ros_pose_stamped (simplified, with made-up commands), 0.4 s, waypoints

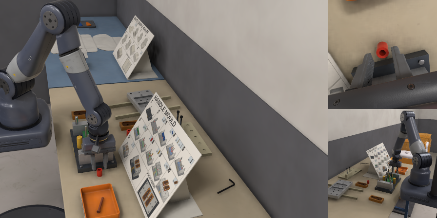R 328 -253 46, 0 0 -100, -100 0 0, 32. Base. Camera 159 -1294 899, 32 81 -49, 94 -32 7
pose: {position: {x: 0.3276, y: -0.2528, z: 0.0459}, orientation: {x: -0.709, y: 0.705, z: 0.001, w: 0.000}}
gripper: {position: 0.0317}
base: {forward: 0.0000, left: 0.0000, turn_left: 0.000}

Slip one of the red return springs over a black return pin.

pose: {position: {x: 0.3275, y: -0.2532, z: 0.0219}, orientation: {x: -0.709, y: 0.706, z: 0.001, w: 0.000}}
base: {forward: 0.0001, left: 0.0000, turn_left: 0.000}
